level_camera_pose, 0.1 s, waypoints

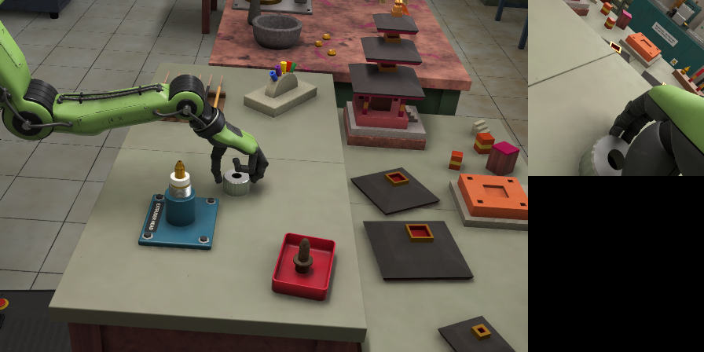R -16 716 1114, 0 100 0, 97 0 24, 57, tips 15 11 124, 24 83 125, 6 83 125, -10 40 66. Base. Camera 749, 3 54 84, 100 -6 0
R496679529500600500597500524057t500500500i500500500m500500500r500500500 B500500500

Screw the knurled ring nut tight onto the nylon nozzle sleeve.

R496680528500600500597500524049t500504500i500495500m500495500r500500499
